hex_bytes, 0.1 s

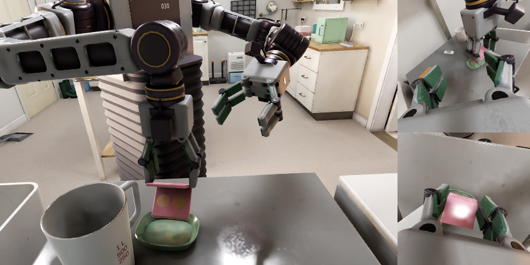R -64 282 400, -2 100 -2, 99 1 -15, 71. L 71 199 451, -55 47 -69, -78 1 63, 90. Camera 393, -2 44 90, 100 5 0

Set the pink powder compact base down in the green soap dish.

7F27E08718087AE81A740800800800800800800327
